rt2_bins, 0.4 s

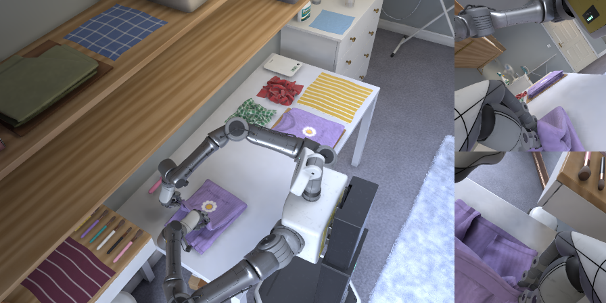R 654 119 113, -8 -41 -91, 20 89 -42, 0, tips 16 35 134, 25 50 134, 6 51 135, -12 51 132. L 479 147 113, -10 -51 -85, 11 85 -52, 0, tips 17 -44 135, 25 -57 136, 9 -57 136, -11 -52 131. Base. Camera -193 884 1685, 38 -55 -75, -86 -50 -7

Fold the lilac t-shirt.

0 131 153 95 123 129 127 255 128 128 128 128 128 128 128 128 128 128 128 128 131 155 94 121 130 127 255 128 128 128 128 128 128 128 128 128 128 128 128 128 128 128
